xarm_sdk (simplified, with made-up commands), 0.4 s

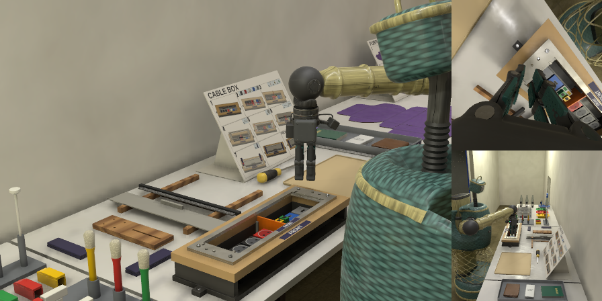R 538 -149 131, 0 0 -100, -70 72 0, 18. Base. Camera -620 964 698, 77 -57 -30, -60 -80 -2
arm.set_servo_cartesian([538.0, -149.2, 131.2, -180.0, -0.3, -135.8])
arm.set_gripper_position(139)
base.move(0.0, 0.0, 0.0)

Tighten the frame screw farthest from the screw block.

arm.set_servo_cartesian([524.3, -152.7, 130.9, -180.4, -0.3, -86.9])
base.move(0.1, 0.1, 0.0)
